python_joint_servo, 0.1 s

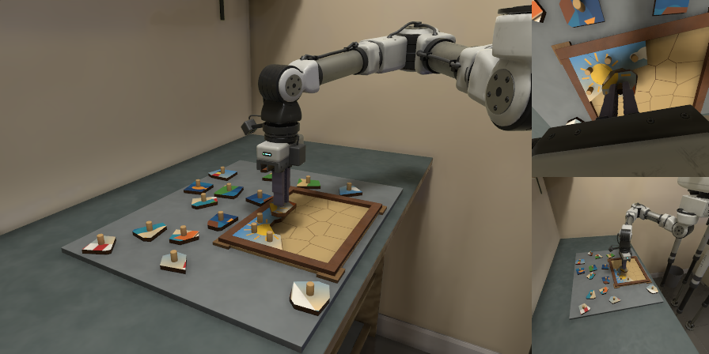R joints 58 98 -95 127 93 -82 -114, 624 31 84, 0 0 -100, 3 -100 0, 10. Torso joints 632. Base. Camera 294 650 390, 48 -81 -35, -86 -50 -1
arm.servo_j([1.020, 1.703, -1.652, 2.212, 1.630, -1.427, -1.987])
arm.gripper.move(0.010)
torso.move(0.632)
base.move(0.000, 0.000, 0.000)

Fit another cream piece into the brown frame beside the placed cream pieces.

arm.servo_j([1.005, 1.687, -1.668, 2.235, 1.603, -1.423, -2.069])
arm.gripper.move(0.000)
